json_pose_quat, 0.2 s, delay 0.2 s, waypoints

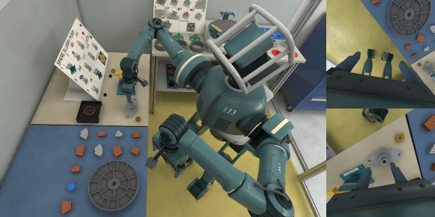R 290 -384 92, -1 0 -100, 76 65 -1, 54. L 413 56 247, 0 0 -100, 0 -100 0, 110. Base. Camera 627 235 889, -42 -45 -79, -79 61 8
{"right": {"position": [0.290, -0.384, 0.092], "rotation": [0.005, -0.421, -0.907, 0.002], "gripper": 0.054}, "left": {"position": [0.413, 0.056, 0.247], "rotation": [0.000, -1.000, -0.001, 0.000], "gripper": 0.110}, "base": [0.000, 0.000, 0.000]}

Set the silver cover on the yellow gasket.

{"right": {"position": [0.298, -0.375, 0.071], "rotation": [0.001, -0.428, -0.904, -0.002]}, "base": [0.000, 0.000, -0.001]}
